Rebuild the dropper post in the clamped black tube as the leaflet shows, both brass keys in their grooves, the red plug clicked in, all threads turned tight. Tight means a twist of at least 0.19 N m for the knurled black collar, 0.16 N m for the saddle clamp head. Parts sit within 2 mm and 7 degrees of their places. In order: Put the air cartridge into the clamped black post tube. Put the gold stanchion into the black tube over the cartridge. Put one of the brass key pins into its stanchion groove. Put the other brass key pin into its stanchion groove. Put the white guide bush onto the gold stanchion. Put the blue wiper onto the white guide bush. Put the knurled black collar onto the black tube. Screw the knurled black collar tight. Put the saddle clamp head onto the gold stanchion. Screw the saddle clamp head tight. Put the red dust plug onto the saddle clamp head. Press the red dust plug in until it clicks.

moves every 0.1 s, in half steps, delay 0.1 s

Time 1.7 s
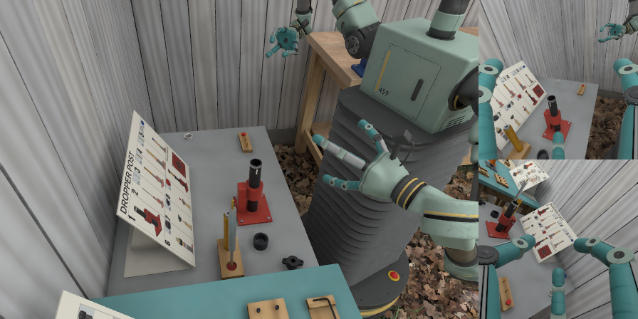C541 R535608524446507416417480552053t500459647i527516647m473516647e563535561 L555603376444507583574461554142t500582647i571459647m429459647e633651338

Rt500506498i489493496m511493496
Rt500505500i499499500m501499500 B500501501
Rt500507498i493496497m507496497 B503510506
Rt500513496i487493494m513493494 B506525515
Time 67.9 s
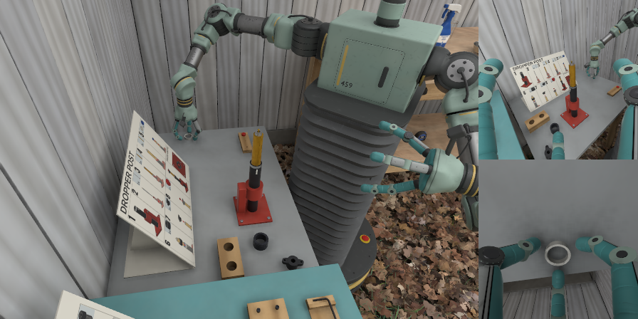C541 R451695510500600500414500551052t500466647i530517647m470517647e484592555 L573603370411507545539461583142t500582647i571459647m429459647e661651374

hold
Rt500505500i495497500m505497500
hold
Rt500505500i495497500
Rt500505500i495497500m505497500
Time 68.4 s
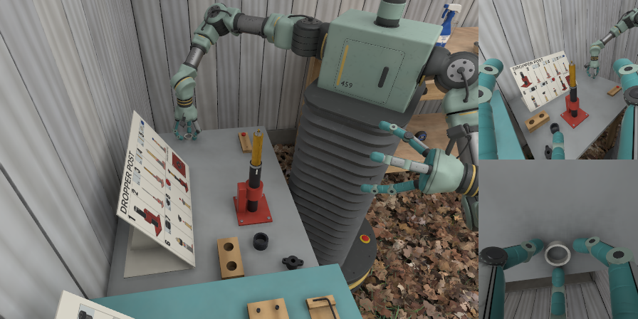C541 R451696510500600500414500550043t500471647i526515647m474515647e484592555 L573603370411507545539461583142t500582647i571459647m429459647e661651374

Rt500505500i495497500m505497500
Rt500505500i495497500m505497500
Rt500505500i495497500m505497500
Rt500501500i498499500m501499500
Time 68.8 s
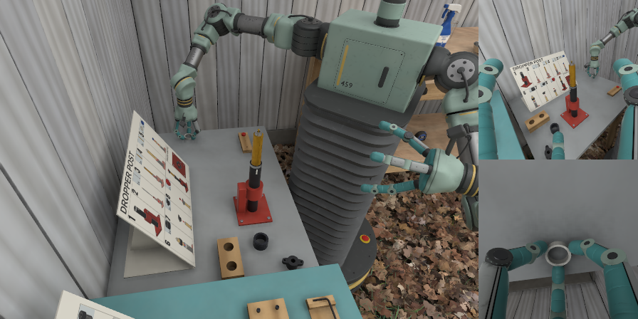C541 R451696510500600500414500550033t500476647i521512647m479512647e484592555 L573603370411507545539461583142t500582647i571459647m429459647e661651374

Rt500505498i493496497m507496497
Rt500510495i486492493m513492493
Rt500514494i482490491m517490491
hold
R503488499t500512495
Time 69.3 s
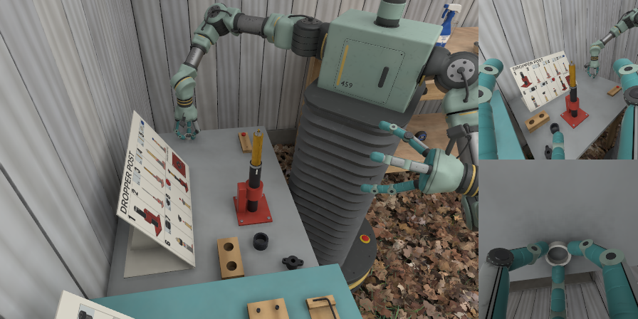C541 R451696510500600500414500550029t500477646i519511647m480511646e484592555 L573603370411507545539461583142t500582647i571459647m429459647e661651374

R503472499i484491491
R508450491
R520426475499500502500
R534404453497500505500
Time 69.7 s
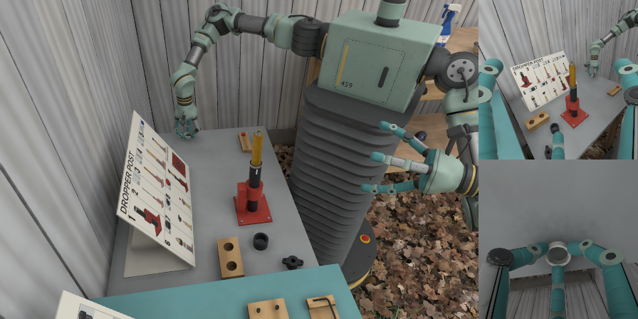C541 R451693510500600500414500550029t500477646i519511646m480511646e485592556 L573603370411507545539461583142t500582647i571459647m429459647e661651374

R549386432496500507500
R559374417496500509500
R564368408496500509500
R567368405496500509500
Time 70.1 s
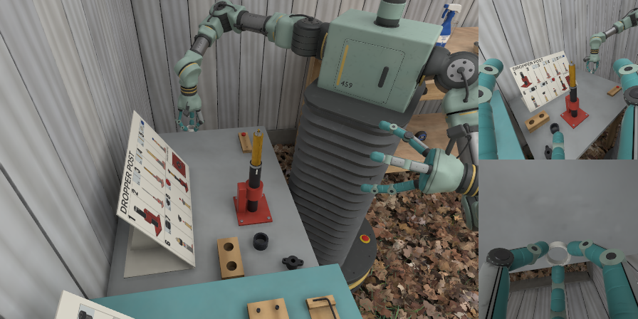C541 R457677501497600498413498550028t500477646i519511646m480511646e489591560 L574603370411507545539461583142t500582647i571459647m429459647e661651374

R567368405496500509500
R567368405494500508500
R568368406494500508500
R571370403496500507500
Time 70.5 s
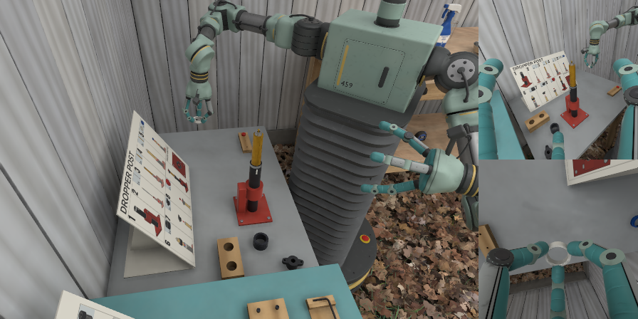C541 R467656485491599495414495550028t500477646i519511646m480511646e486589557 L573603370411507545539461583142t500582647i571459647m429459647e661651374

R573374400497500505500
R575380393498500503500e433460370 Le498498499
R579388387
R582398382
